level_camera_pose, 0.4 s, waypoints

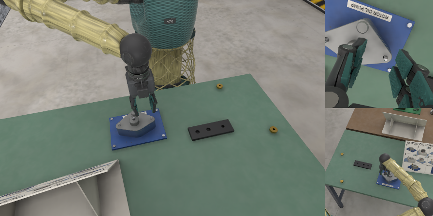R -78 540 447, 0 100 -2, 97 0 26, 48. Camera 664, -2 78 63, 100 2 0
R481635362500600498597500526048

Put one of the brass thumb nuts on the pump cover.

R500633373500600499598500518056
